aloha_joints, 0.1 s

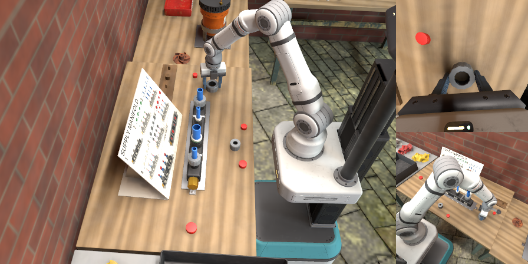R joints 43 33 109 0 38 40, 427 -347 22, 0 0 -100, -99 -12 0, 58. Torso joints 429. Base. Camera 476 941 1276, 1 -63 -78, -100 -2 1
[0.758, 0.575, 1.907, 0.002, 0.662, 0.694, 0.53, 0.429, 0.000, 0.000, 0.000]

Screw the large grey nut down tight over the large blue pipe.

[0.758, 0.564, 1.906, 0.002, 0.674, 0.668, 0.48, 0.429, 0.000, 0.000, 0.000]
